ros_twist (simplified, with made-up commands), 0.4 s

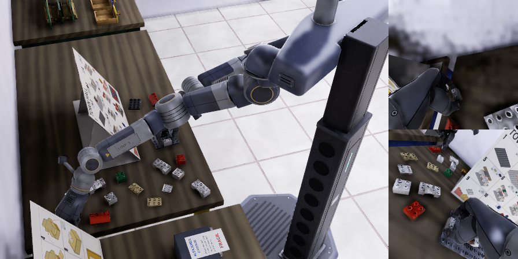R 412 287 27, -1 0 -100, 42 91 0, 15, tips 14 26 124, 15 66 125, 7 45 63, -10 43 56, -22 42 51. L 376 761 22, 0 0 -100, 13 -99 0, 17, tips 15 -23 124, 15 -67 126, 7 -43 74, -10 -40 66, -22 -39 59. Base. Camera -475 1129 1243, 48 -54 -69, -74 -67 1

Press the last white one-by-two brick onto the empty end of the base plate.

right_twist: {linear: {x: 0.001, y: -0.001, z: 0.008}, angular: {x: 0.00, y: 0.00, z: 0.00}}
right_gripper: {position: 0.016}
right_thumb: {thumb_x: -0.003, thumb_y: -0.052, thumb_z: 0.014}
right_index: {index_x: -0.008, index_y: 0.049, index_z: 0.013}
right_middle: {middle_x: 0.000, middle_y: 0.000, middle_z: 0.000}
right_ring: {ring_x: 0.000, ring_y: 0.000, ring_z: 0.000}
right_little: {little_x: 0.000, little_y: 0.000, little_z: 0.000}
left_twist: {linear: {x: 0.000, y: 0.000, z: 0.000}, angular: {x: 0.00, y: 0.00, z: 0.00}}
left_gripper: {position: 0.000}
left_thumb: {thumb_x: 0.004, thumb_y: -0.035, thumb_z: -0.010}
left_index: {index_x: 0.004, index_y: 0.036, index_z: -0.012}
left_middle: {middle_x: 0.000, middle_y: 0.000, middle_z: -0.011}
left_ring: {ring_x: 0.000, ring_y: 0.000, ring_z: -0.010}
left_little: {little_x: 0.002, little_y: 0.000, little_z: -0.006}
cmd_vel: {linear: {x: 0.000, y: 0.000}, angular: {z: 0.000}}
